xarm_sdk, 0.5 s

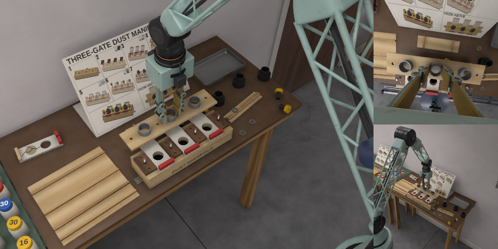R 775 82 152, 3 0 -100, -1 -100 0, 43. Camera 69 573 1117, 50 -40 -77, -61 -79 1
arm.set_servo_cartesian([774.8, 81.6, 151.6, -179.9, -1.7, -0.7])
arm.set_gripper_position(208)

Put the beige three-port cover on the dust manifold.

arm.set_servo_cartesian([702.2, 82.6, 146.5, -180.0, -0.1, -0.7])
arm.set_gripper_position(164)
